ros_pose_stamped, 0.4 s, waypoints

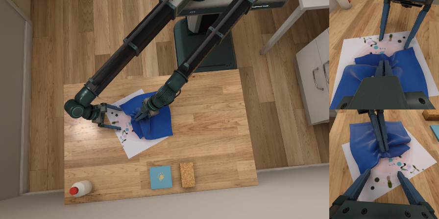R 675 -627 15, 10 62 -78, 99 -15 0, 80. L 682 -538 17, 23 -60 -77, -93 -36 0, 4. Camera 902 -428 1172, -21 2 -98, 10 100 0
right_pose: {position: {x: 0.6753, y: -0.6273, z: 0.0153}, orientation: {x: -0.715, y: -0.614, z: -0.254, w: 0.218}}
right_gripper: {position: 0.0799}
left_pose: {position: {x: 0.6818, y: -0.5375, z: 0.0175}, orientation: {x: 0.774, y: -0.534, z: 0.281, w: 0.193}}
left_gripper: {position: 0.0040}

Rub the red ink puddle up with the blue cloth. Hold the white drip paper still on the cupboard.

right_pose: {position: {x: 0.6755, y: -0.6272, z: 0.0134}, orientation: {x: -0.717, y: -0.617, z: -0.248, w: 0.209}}
right_gripper: {position: 0.0800}
left_pose: {position: {x: 0.6707, y: -0.5265, z: 0.0155}, orientation: {x: 0.773, y: -0.534, z: 0.280, w: 0.194}}
left_gripper: {position: 0.0052}
